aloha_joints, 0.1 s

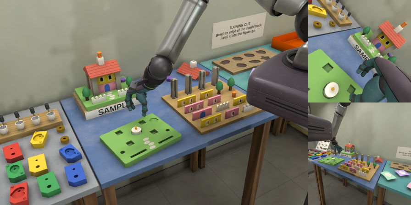R joints 4 72 33 98 46 -38 -57, 562 191 72, 0 0 -100, 100 8 0, 51, tips 15 14 125, 24 80 126, 6 81 126, -10 40 66, -22 39 59. Torso joints 861. Base. Camera -181 748 671, 64 -56 -52, -67 -74 -4
[0.067, 1.254, 0.584, 1.709, 0.807, -0.667, -0.999, 0.54, 0.015, 0.014, 0.125, 0.024, 0.080, 0.126, 0.006, 0.081, 0.126, -0.010, 0.040, 0.066, -0.022, 0.039, 0.059, 0.861, 0.000, 0.000, 0.000]

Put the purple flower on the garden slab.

[0.155, 1.234, 0.540, 1.633, 0.828, -0.529, -1.096, 0.54, 0.015, 0.014, 0.125, 0.024, 0.080, 0.126, 0.006, 0.081, 0.125, -0.010, 0.040, 0.065, -0.021, 0.039, 0.059, 0.860, 0.000, 0.000, 0.000]
